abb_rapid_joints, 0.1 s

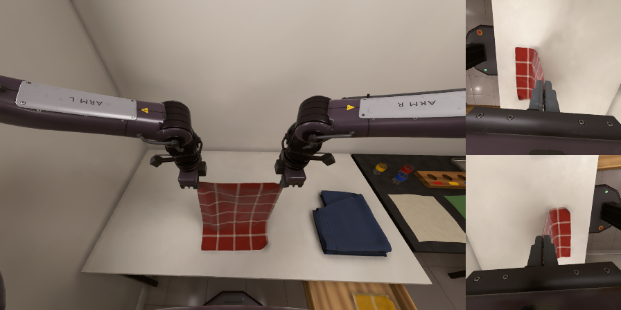R joints 122 38 -126 114 -65 13 72, 462 -173 1172, 8 0 -100, -100 1 -8, 2. L joints 122 28 -127 111 -60 14 79, 463 126 1162, 7 0 -100, 100 0 7, 2. Torso joints 934. Base. Head 0 46. Camera 138 0 1646, 69 0 -72, 0 -100 0
T_ROB_R: MoveAbsJ [122.5,38.0,-126.2,113.7,-64.9,12.5,72.1], vmax, fine, tool0;
T_ROB_R: g_MoveTo 1.9;
T_ROB_L: MoveAbsJ [122.0,28.5,-127.2,111.4,-60.1,14.2,78.6], vmax, fine, tool0;
T_ROB_L: g_MoveTo 2.0;
Set_torso [934.1];
Set_base [0.0,0.0,0.0];
Set_head [0.1,45.8];

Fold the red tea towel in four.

T_ROB_R: MoveAbsJ [119.8,36.5,-127.0,110.7,-62.7,9.9,70.9], vmax, fine, tool0;
T_ROB_R: g_MoveTo 3.6;
T_ROB_L: MoveAbsJ [118.7,28.1,-127.3,108.5,-59.2,10.6,76.4], vmax, fine, tool0;
T_ROB_L: g_MoveTo 3.5;
Set_base [-0.2,-0.1,0.0];
Set_head [0.1,45.9];
